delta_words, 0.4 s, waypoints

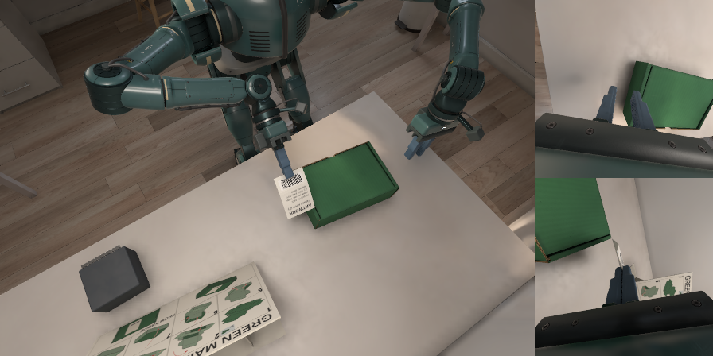R 35 658 318, 35 53 -77, 21 -85 -48, 0. L 368 698 393, -12 96 -24, -90 -20 -38, 24. Base. Camera 836, -2 91 42, 100 2 0

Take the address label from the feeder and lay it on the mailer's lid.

R right 135 away 47 cw 2 open 1 L right 0 tipaway 0 B500500500
